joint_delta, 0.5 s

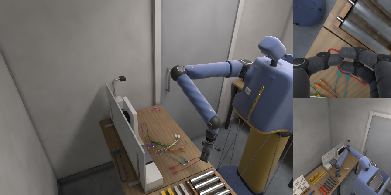R joints 98 3 -114 114 -67 -3 160, 539 137 135, 1 -2 -100, 77 64 0, 0, tips 0 -9 158, 15 5 159, -15 6 160. Torso joints 813. Base. Camera 1190 1034 1389, -20 -80 -56, -97 26 -3

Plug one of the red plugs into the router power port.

R422492436528529391510500t500506495i500496498m500495497 B500500500
